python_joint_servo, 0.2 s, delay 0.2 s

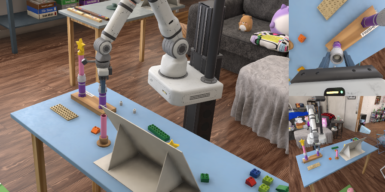R joints -7 23 122 0 35 -158, 494 53 136, 0 0 -100, -26 -97 0, 43. Torso joints 479. Camera 1112 1711 1035, -40 -79 -47, -90 44 5
arm.servo_j([-0.123, 0.409, 2.124, -0.005, 0.604, -2.750])
arm.gripper.move(0.043)
torso.move(0.479)

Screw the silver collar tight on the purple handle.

arm.servo_j([-0.124, 0.413, 2.122, -0.010, 0.605, -1.865])
arm.gripper.move(0.039)
